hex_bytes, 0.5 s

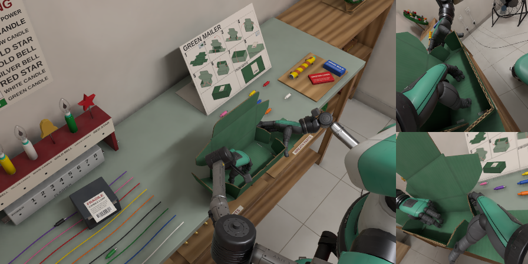R 249 1092 862, -64 43 -63, -71 -2 71, 96, tips 11 -31 110, 21 126 110, 4 124 113, -13 121 112, -29 118 91. L 139 1124 748, -1 100 1, -68 0 -73, 56, tips 15 -12 125, 24 -83 126, 6 -83 125, -10 -40 66, -22 -39 59. Base. Camera 1142, 0 76 64, 100 0 0

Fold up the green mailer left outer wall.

81D8167E683C8498190007EE7FE7FE8008008008008008008017FA80E80080080080080080080080080092280D8067F2800800800800800800800800800800800800800800800
